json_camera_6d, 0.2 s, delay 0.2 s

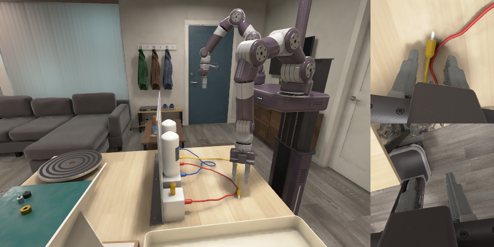R 135 -268 1293, -1 95 32, -3 -32 95, 38. L 229 231 751, -6 99 10, -96 -8 27, 38. Base. Camera 540, -1 -95 -33
{"right": {"position": [0.135, -0.268, 1.293], "rotation": [-1.000, 0.001, -0.030, -0.028, -0.321, 0.947], "gripper": 0.038}, "left": {"position": [0.229, 0.231, 0.751], "rotation": [-0.280, 0.077, -0.957, -0.958, -0.081, 0.274], "gripper": 0.038}, "base": [0.000, 0.000, 0.000]}

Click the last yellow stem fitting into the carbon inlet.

{"right": {"position": [0.135, -0.273, 1.297], "rotation": [-1.000, 0.007, -0.028, -0.029, -0.332, 0.943], "gripper": 0.038}, "left": {"position": [0.229, 0.231, 0.751], "rotation": [-0.280, 0.077, -0.957, -0.958, -0.081, 0.274], "gripper": 0.038}, "base": [0.000, 0.000, 0.000]}
